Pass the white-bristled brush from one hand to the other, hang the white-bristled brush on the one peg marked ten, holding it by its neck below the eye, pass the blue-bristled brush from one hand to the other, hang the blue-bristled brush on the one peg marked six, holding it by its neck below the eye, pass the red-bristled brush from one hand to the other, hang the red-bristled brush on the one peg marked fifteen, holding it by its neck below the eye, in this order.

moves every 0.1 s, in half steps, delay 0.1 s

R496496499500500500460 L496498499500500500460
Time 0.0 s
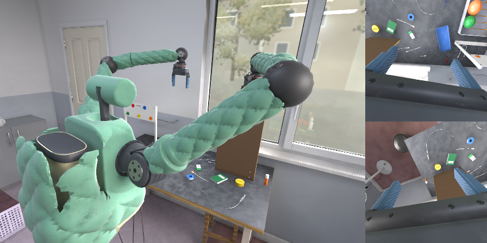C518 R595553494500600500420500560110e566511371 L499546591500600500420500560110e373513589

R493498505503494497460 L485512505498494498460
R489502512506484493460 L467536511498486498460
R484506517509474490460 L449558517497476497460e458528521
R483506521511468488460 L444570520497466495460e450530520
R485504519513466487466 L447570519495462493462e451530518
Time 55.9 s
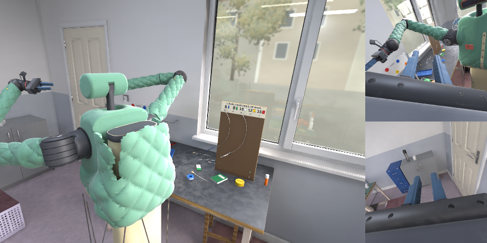C518 R330567669418518554556506583021e501535639 L286551569600499506506554416031e244622462

R587544551475530502500
R590540553475530502500
R594534556475532502500e539544499
R593530558475532501500e535546500
R593524558473530500500
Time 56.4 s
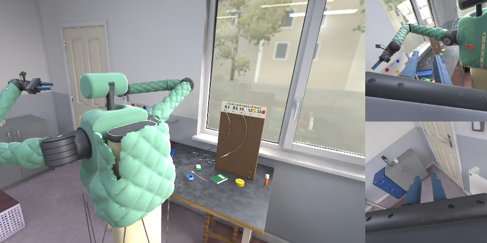C518 R353579684434530569575525562021e516549639 L286551569600499506506554416031e244623462

R593518558473530500500
R595512559475530501500
R597508559475530501500e530538493
R599502559473532500500e524530493
R601498560473532500500e521512488
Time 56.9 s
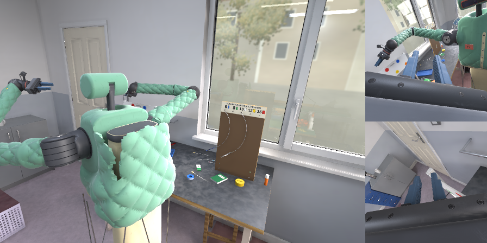C518 R376585699452546574587537533021e528564636 L286551569600499506506554416031e244623462

R598494557475530501500e516492485
R600492558473530500500e514482483
R596496555473530500500e509484488
R599504553473530500500
R593516550473528500500
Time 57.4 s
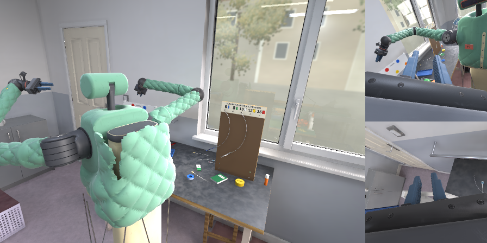C518 R401586715471564571591542499021e535565631 L286551569600499506506554416031e244623462

R593528550473530500500
R583548541473528500500
R574564533473528500500
R556578517473528500500
R542594505471528500500
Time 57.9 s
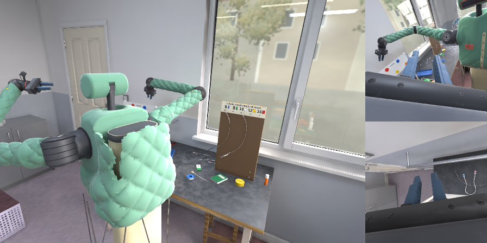C518 R423596728486580559586539467021e538562627 L286551569600499506506554416031e244623462

R521600490473528500500
R508602481473528502500
R498604473473526502500
R492600472473526502500
R489600469471528502500
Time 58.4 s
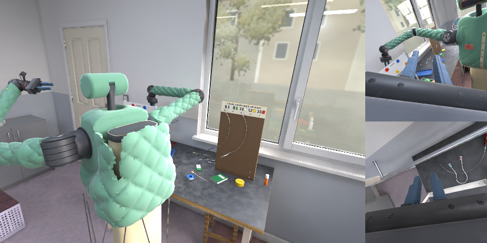C518 R428623726497592539574528438021e535569632 L286551569600499506506554416031e244623462

R489600469470528504500
R489598469472526504500
R490600471475526502500
R490602471477524503500
R490600473481520504500
